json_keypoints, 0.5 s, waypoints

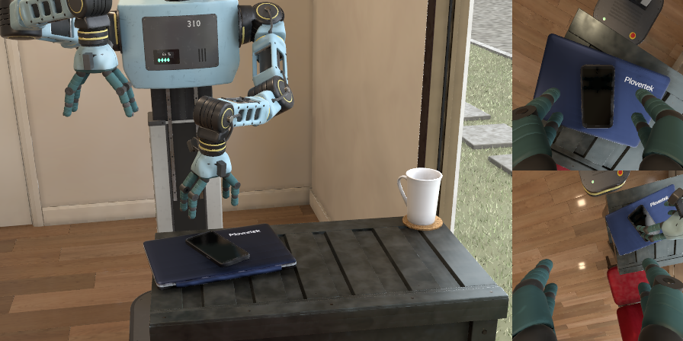R 544 -192 376, 0 0 -100, 26 97 0, 112, tips 19 -66 131, 19 66 131, -19 66 131, -19 -66 131. L 523 25 134, -15 -7 -99, -46 89 0, 97, tips 19 57 131, 19 -57 131, -19 -57 131, -19 56 131. Camera 1967 -73 752, -93 13 -35, 15 99 -2
{"right": {"points": [543.6, -191.9, 495.8, 526.9, -255.4, 375.7, 560.7, -128.1, 375.9], "thumb": [18.6, -65.9, 131.2], "index": [18.6, 65.7, 131.2], "middle": [-18.6, 65.7, 131.2], "ring": [-18.6, -65.7, 131.2]}, "left": {"points": [540.9, 34.3, 252.0, 496.5, 77.5, 133.7, 550.3, -26.6, 133.6], "thumb": [18.5, 56.8, 131.0], "index": [18.6, -56.5, 131.1], "middle": [-18.6, -56.8, 130.8], "ring": [-18.6, 56.5, 131.3]}}

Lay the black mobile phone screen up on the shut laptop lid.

{"right": {"points": [543.3, -191.8, 495.9, 526.7, -255.4, 375.9, 560.6, -128.1, 376.0]}, "left": {"points": [541.3, 36.0, 256.7, 496.0, 79.4, 138.7, 550.1, -25.3, 138.2], "thumb": [18.5, 56.7, 131.4], "index": [18.6, -57.6, 130.6], "middle": [-18.6, -57.3, 130.6], "ring": [-18.6, 56.7, 131.1]}}
